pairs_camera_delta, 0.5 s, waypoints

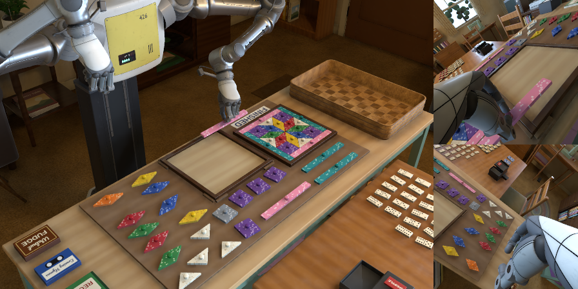R -315 -156 1274, -26 58 77, 65 70 -31, 11, tips 17 31 122, 18 70 123, 7 47 80, -10 44 71. L 33 -93 1829, -7 85 52, -42 -50 76, 0, tips 18 -39 122, 19 -61 124, 7 -47 74, -11 -44 66. Base. Camera 1092, 0 -80 -60

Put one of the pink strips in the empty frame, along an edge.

R: position x=+0 y=+0 z=+0 rotation rx=-0.1 ry=-0.1 rz=-0.2 grip=+1 thumb thumb_x=+0 thumb_y=+0 thumb_z=+0 index index_x=-1 index_y=+0 index_z=+0 middle middle_x=+0 middle_y=+0 middle_z=+0 ring ring_x=+0 ring_y=+0 ring_z=+0 | L: position x=-84 y=+48 z=-63 rotation rx=+1.3 ry=+0.4 rz=-0.9 grip=+1 thumb thumb_x=+0 thumb_y=-4 thumb_z=-1 index index_x=+1 index_y=+3 index_z=-2 middle middle_x=+0 middle_y=+0 middle_z=-1 ring ring_x=+0 ring_y=+0 ring_z=+0 | base forward=+0 left=+0 turn_left=+0.0
